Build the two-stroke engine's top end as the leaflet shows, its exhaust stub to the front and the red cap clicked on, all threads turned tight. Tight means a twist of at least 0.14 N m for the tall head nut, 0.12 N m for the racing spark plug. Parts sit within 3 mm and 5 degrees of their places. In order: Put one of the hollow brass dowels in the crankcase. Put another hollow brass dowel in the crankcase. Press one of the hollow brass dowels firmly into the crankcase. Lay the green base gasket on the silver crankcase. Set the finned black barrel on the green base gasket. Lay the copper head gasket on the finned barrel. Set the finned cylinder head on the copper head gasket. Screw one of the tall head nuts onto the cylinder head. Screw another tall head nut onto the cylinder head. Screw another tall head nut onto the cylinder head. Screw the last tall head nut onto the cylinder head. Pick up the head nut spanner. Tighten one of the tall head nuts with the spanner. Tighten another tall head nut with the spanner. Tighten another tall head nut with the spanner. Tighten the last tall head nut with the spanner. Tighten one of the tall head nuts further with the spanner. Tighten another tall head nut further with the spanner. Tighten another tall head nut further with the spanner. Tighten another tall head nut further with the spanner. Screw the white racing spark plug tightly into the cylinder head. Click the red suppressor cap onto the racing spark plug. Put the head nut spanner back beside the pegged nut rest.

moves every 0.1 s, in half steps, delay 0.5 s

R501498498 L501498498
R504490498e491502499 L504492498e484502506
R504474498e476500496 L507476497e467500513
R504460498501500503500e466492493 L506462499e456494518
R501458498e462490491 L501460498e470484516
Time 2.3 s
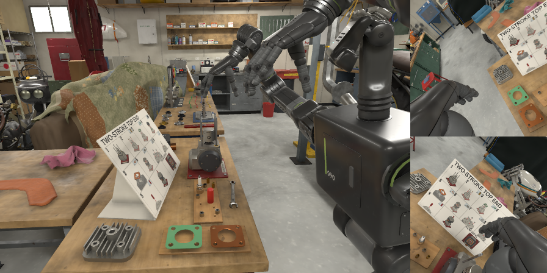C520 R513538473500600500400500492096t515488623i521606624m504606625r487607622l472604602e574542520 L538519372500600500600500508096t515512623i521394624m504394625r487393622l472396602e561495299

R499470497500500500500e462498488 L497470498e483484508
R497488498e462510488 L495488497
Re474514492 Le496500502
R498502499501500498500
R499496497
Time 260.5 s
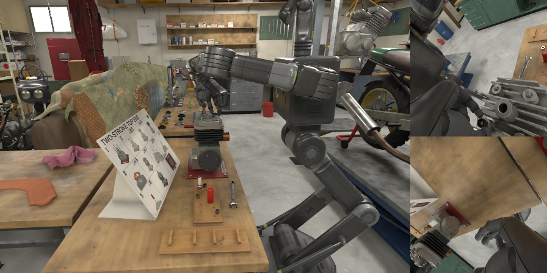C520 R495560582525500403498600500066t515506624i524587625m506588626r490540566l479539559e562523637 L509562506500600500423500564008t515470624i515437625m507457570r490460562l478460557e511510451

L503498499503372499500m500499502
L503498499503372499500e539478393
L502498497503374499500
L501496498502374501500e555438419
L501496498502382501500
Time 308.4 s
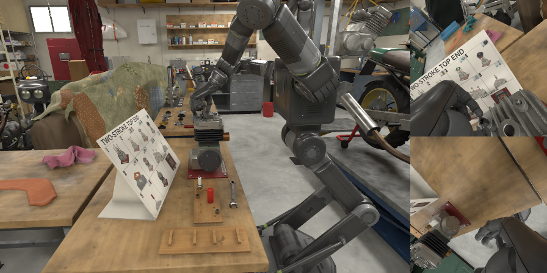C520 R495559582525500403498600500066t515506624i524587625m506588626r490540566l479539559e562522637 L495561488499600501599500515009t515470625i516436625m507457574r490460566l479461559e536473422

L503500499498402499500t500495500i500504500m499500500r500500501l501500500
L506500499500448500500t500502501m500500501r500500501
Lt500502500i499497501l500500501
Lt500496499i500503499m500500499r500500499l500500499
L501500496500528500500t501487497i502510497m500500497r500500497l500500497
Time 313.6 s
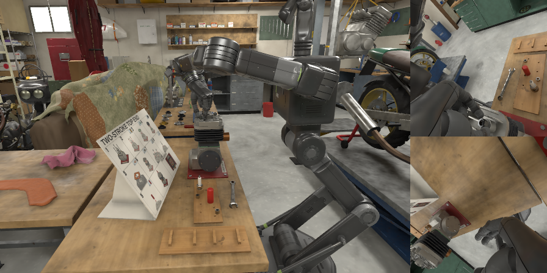C520 R495560582525500403498600500066t515506624i524587625m506588626r490540566l479539559e563522637 L495562488500600501423499564007t516469624i516439625m507455563r490457556l478458551e513505440

L502500497503374499500r500500502e516502424
L502498497503374499500m499500502
L504498498503374499500r500500501l500500501
L503496499503374499500
L503496499503374499500m500500501
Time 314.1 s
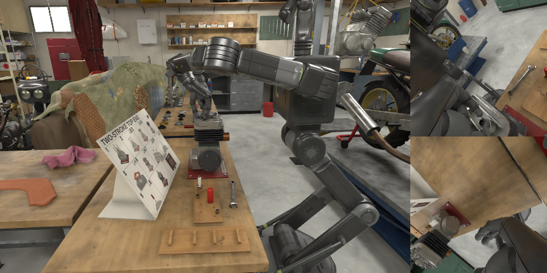C520 R495559582525500403498600500066t515506624i524587625m506588626r490540566l479539559e562522637 L495562488499600500404499527010t515471624i515436625m507457571r490459563l479460558e513505437

L501496498501374498500
L502498497502376501500e566462422
L504498498502378501500
L504496498502384501500e565414472
L503496499502396501500
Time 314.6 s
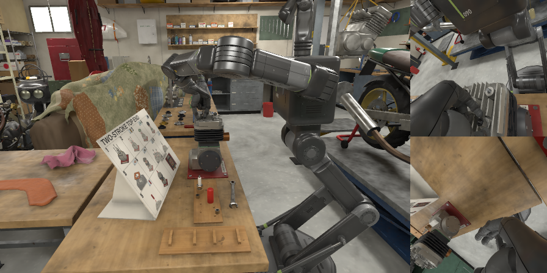C520 R495559582525500403498600500066t515506624i524587625m506588626r490540566l479539559e563522637 L495562488500600500427500431010t515471624i515436625m506457574r490459565l478460559e520506415

L503498499502408501500e552372548
L503498502502418501500
L503496499501432498500e547374598
L502496497501448498500e531422572
L502498497501456498500e516464540
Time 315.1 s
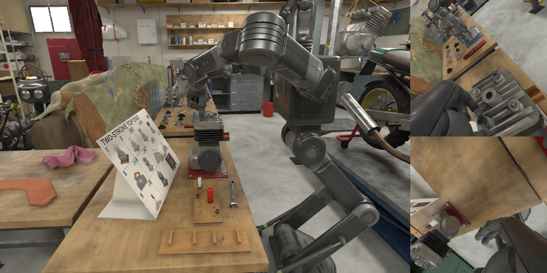C520 R495559582525500403498600500066t515506624i524587625m506588626r490540566l479539559e563522637 L495562488500600500517500402010t515471624i515436625m506457574r490459565l478460559e534496399

L501500496500458500500e506482523
L499500497500456500500e498496511
L500498500500450500500e485512497
L500498500502426501500e465532491
L501498498502400501500e445546506
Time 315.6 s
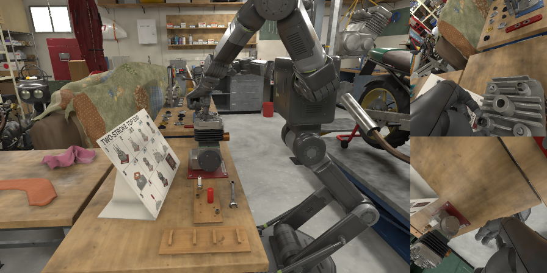C520 R496560583525500403498600499066t515506624i524587625m506588626r490540566l479539559e562522637 L495562488500600500567500426010t515471624i515436625m506457574r490459565l478460559e545468415

L499496497502382501500e441530547
L499498497501374498500
L500498500500372500500
L502500501500372500500e451520600
L503498499498372499500e435558570
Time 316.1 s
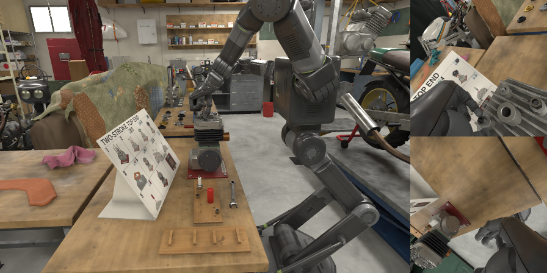C520 R496559582525500403498600500066t515506624i524587625m506588626r490540566l479539559e562522637 L495562488500600500593500464010t515471624i515436625m506457574r490459565l478460559e543469417

L505502496501374496500t500498500
L503502495501374496500i500501500
L502500497501382498500t501494499i501505499m500500498r500500499l501500499
L503498499500420500500t500497501i500503501m500499500r500500501l500501500
L504500498t500500501i500502501m500500501
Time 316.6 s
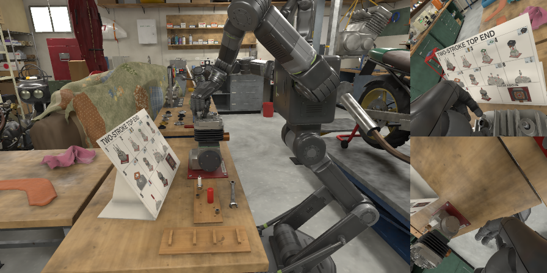C520 R496560583525500403498600499066t515506624i524587625m506588626r490540566l479539559e562522637 L495562488498600501580501560010t515471624i515436625m506457574r490459565l478460559e531473434

L502500497500492500500t500503501i500502501l500500501
L502500497500508500500t500503500i501506500
L502498497500546500500i501506500
L501498498500590500500i501506500
L503498499500618500500t500494498i500505498m500500499r500500499
